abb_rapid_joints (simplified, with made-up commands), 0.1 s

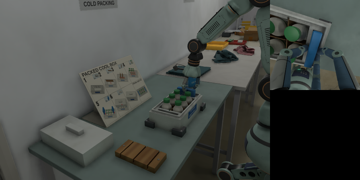R joints 6 -3 127 4 36 96, 359 -29 107, 14 1 -99, -24 -97 -4, 19, tips 0 -29 147, 11 6 142, -4 9 146. Torso joints 147. Base. Camera -36 1012 566, 55 -75 -38, -82 -57 -6
MoveAbsJ [5.5,-2.6,127.1,4.1,36.2,95.8], v10, fine, tool0;
g_MoveTo 18.7;
Set_thumb [0.0,-29.3,146.9];
Set_index [10.9,6.1,141.9];
Set_middle [-3.9,9.5,146.5];
Set_torso [146.9];
Set_base [0.0,0.0,0.0];

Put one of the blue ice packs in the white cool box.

MoveAbsJ [5.6,-3.8,126.3,4.0,38.1,95.9], v50, fine, tool0;
g_MoveTo 40.1;
Set_thumb [0.0,-37.3,146.9];
Set_index [22.9,13.1,144.9];
Set_middle [-24.9,17.5,146.5];
